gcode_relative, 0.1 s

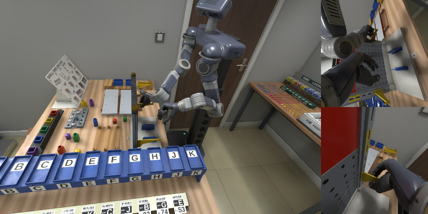R 455 180 952, 42 -8 -91, 10 -99 13, 17, tips 15 31 124, 23 63 125, 6 63 125, -10 40 65, -20 37 60. L 337 388 1007, 54 29 -79, -50 86 -3, 18, tips 15 -30 124, 24 -63 126, 6 -63 125, -9 -40 65, -21 -39 60. Base. Camera 475 1042 1610, -14 -78 -61, -99 10 10

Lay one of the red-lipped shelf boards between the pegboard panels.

T1 G91 G1 X-4.7 Y-0.4 Z7.6 A0.0 B0.0 C0.0 S17.2
T2 G91 G1 X0.0 Y0.0 Z0.0 A0.0 B0.0 C0.0 S17.7
